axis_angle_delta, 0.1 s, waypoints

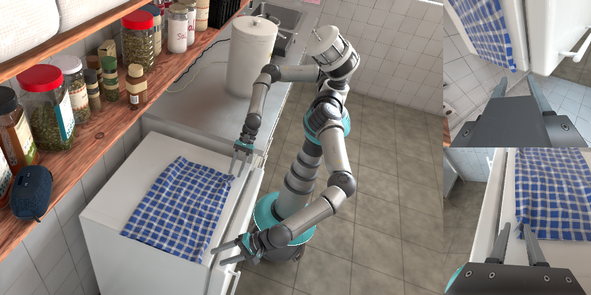R 288 322 895, 1 68 -74, 100 -3 -1, 29. L 212 718 905, 70 24 -67, -71 9 -70, 44. Camera 116 1299 1926, 18 -72 -67, -93 -35 12

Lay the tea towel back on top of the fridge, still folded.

right position: 0.1 0.3 -1.1; rotation: 0.61 -0.79 -0.01 0.7
left position: 0.0 0.0 0.0; rotation: 0.33 -0.94 -0.04 0.1
